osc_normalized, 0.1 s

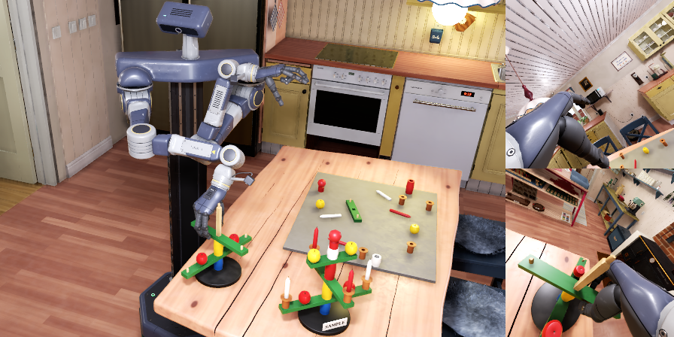R 621 -27 143, 9 6 -99, 51 -86 -1, 30, tips 15 24 125, 23 69 126, 6 70 126, -10 40 66, -21 39 59. L 338 300 479, 38 66 -64, -32 -55 -77, 96, tips 15 12 123, 23 -106 124, 6 -106 125, -10 -40 68, -22 -38 64. Base. Camera 1934 -281 1063, -85 24 -46, 25 97 4

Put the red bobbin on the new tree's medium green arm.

[-0.003, -0.002, 0.017, 0.000, 0.000, 0.000, 0.30, -0.001, -0.026, 0.000, 0.000, 0.027, -0.001, 0.000, 0.023, 0.000, 0.000, 0.000, 0.000, 0.000, 0.000, 0.000, 0.004, 0.017, -0.011, -0.010, 0.000, 0.007, -1.00, 0.000, -0.024, 0.003, 0.007, 0.035, 0.003, 0.003, 0.025, 0.000, 0.000, 0.000, -0.006, 0.000, 0.000, 0.000, 0.000, 0.000, 0.000]
